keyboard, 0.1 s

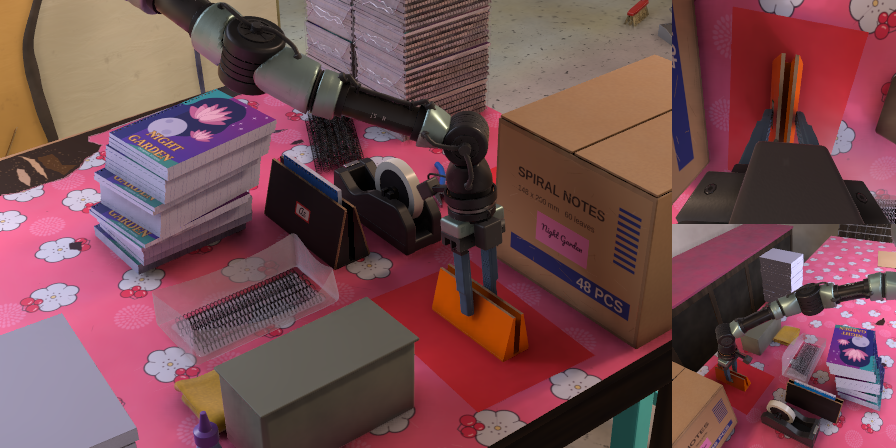R 161 891 1175, 8 99 -11, -82 0 -58, 32. Camera 940, -2 54 84, 100 4 0

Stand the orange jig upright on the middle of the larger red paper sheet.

> z18
